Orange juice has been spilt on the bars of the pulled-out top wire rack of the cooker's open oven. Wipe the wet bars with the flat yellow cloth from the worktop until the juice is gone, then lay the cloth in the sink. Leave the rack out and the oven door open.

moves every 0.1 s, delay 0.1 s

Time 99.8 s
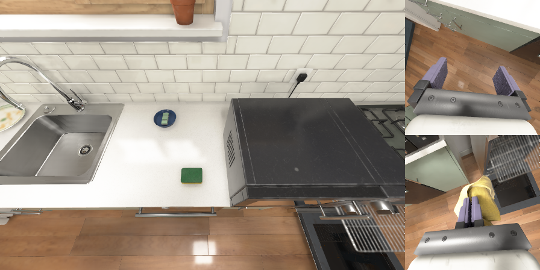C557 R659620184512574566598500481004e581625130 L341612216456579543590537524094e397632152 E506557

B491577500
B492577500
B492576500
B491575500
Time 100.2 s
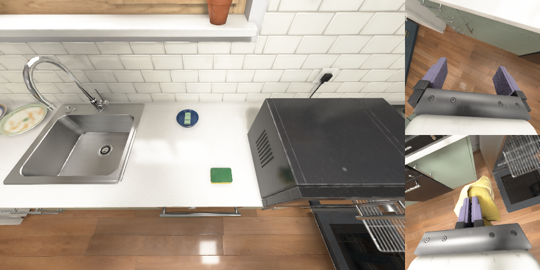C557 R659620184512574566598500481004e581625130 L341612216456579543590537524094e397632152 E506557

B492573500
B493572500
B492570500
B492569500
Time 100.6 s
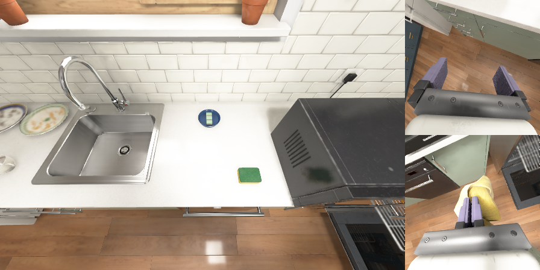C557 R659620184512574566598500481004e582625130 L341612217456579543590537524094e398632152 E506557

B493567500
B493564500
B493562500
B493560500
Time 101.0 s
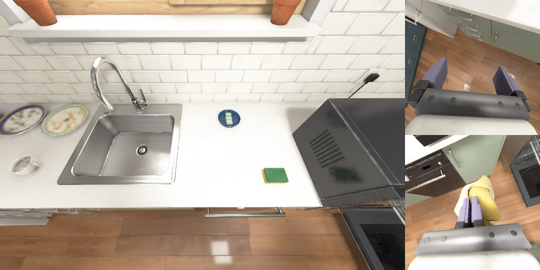C557 R659620184512574566598500481004e582625130 L341612217456579543590537524094e398632152 E506557

B494557500
B494554500
B494550500
B495547500
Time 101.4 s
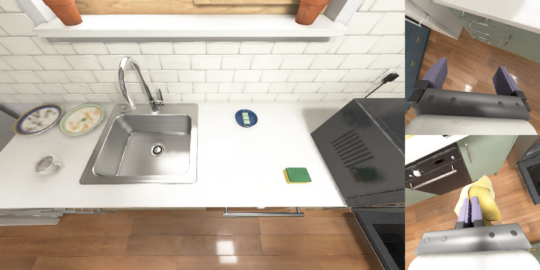C557 R659620184512574566598500481004e583625130 L341612217456579543590537524094e399632152 E506557

B496544500
B495541500
B495538500
B496534500
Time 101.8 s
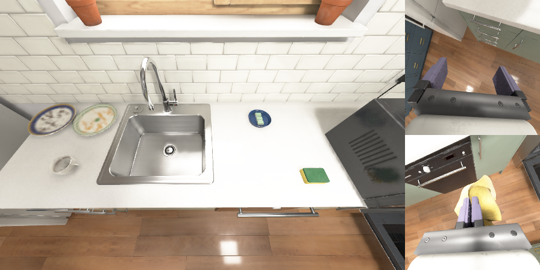C557 R659620184512574566598500481004e583625130 L341612217456579543590537524094e399632152 E506557

B497530500
B498526500
B498523500
B497519500
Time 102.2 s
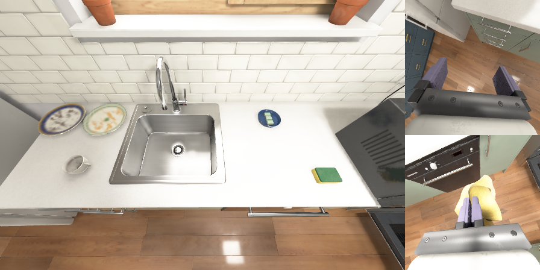C557 R659620184512574566598500481004e584625130 L341612216456579543590537524094e400632152 E506557

B498515500
B499510500
B499506500
hold
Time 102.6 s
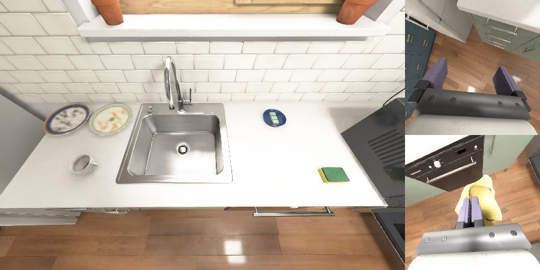C557 R659620184512574566598500481004e585625130 L341612217456579543590537524094e401632152 E506557

hold
hold
hold
hold
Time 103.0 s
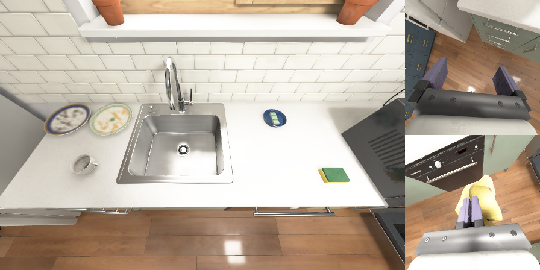C557 R659620184512574566598500481004e585625130 L341612216456579543590537524094e401632152 E506557

hold
hold
hold
hold
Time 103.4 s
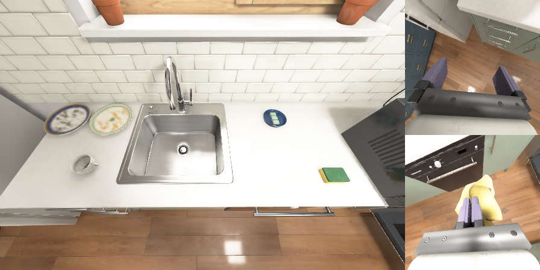C557 R659620184512574566598500481004e585625130 L341612216456579543590537524094e401632152 E506557

hold
hold
hold
hold
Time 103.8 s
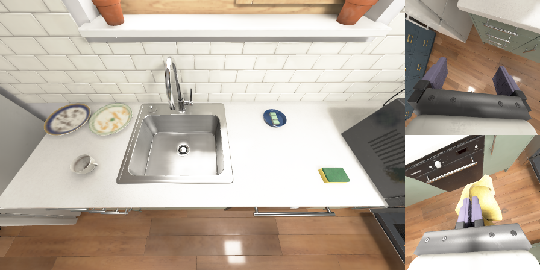C557 R659620184512574566598500481004e585625130 L341612216456579543590537524094e401632152 E506557

hold
hold
hold
hold
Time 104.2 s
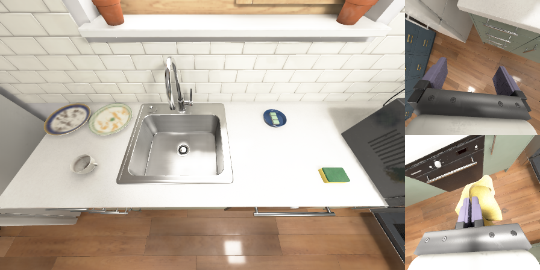C557 R659620184512574566598500481004e585625130 L341612216456579543590537524094e401632152 E506557

hold
hold
hold
hold
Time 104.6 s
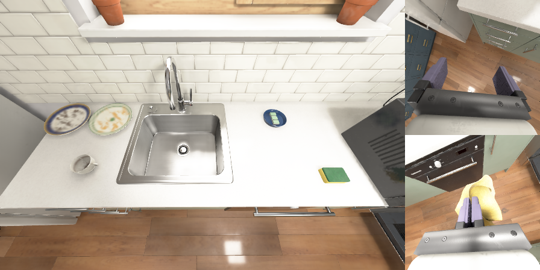C557 R659620184512574566598500481004e585625130 L341612216456579543590537524094e401632152 E506557

hold
hold
R496500506500498500500
R490500514500495500500
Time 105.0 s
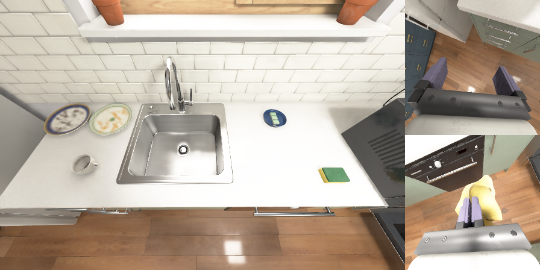C557 R659620184512574566598500482004e585625130 L341612216456579543590537524094e401632152 E506557

R483500525499491500500
R478500534499488500500
R473500542499485500500
R469500546499483500500
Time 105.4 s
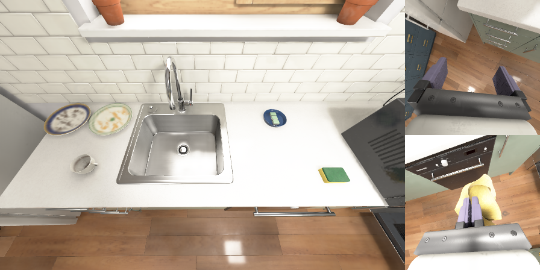C557 R651620195503575566600500495004e587626132 L341612216456579543590537524094e401631152 E506557

R467499547499482500500
R466499547499482500500
R466499546499482501500e522503516
R465499546499481500500e525503519
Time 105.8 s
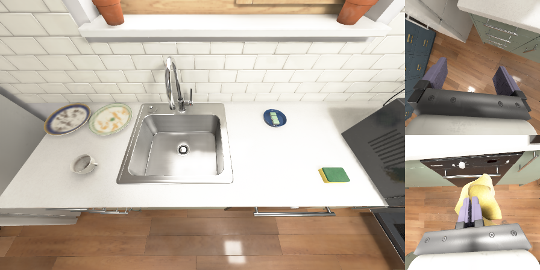C557 R637620215487576563598500521004e595627137 L341612216456579543590537524094e401631152 E506557

R465499545499480500500
R465499544499480500500
R465499543499481500500
R464499543500481499500
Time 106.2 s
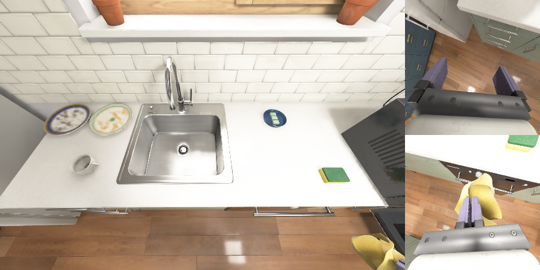C557 R622619234469577556588501548004e609626147 L341612216456579543590537524094e401632152 E506557

R463498542500481499500
R462498541500481500500
R461498541500481500500
R460498541500481500500
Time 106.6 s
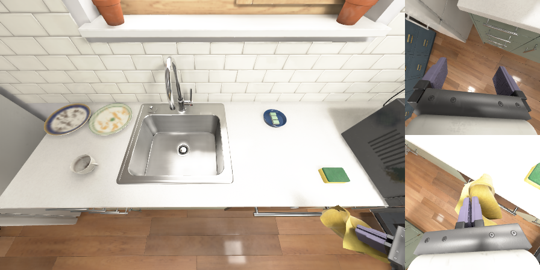C557 R606619252456578545572500570004e624621162 L341612216456579543590537524094e401632152 E506557

R459498540500483500500
R459498538500484500500
R463498533500487500500
R467498529501489500500
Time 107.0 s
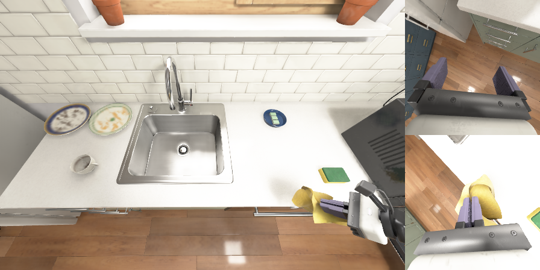C557 R589619268447579532552501585004e640607183 L341612216456579543590537524094e401632152 E506557

R470498525501491501500e521460542
R476499521501494501500e514468535
R481499518501496501500e504492530
R482499516501496501500e494519530
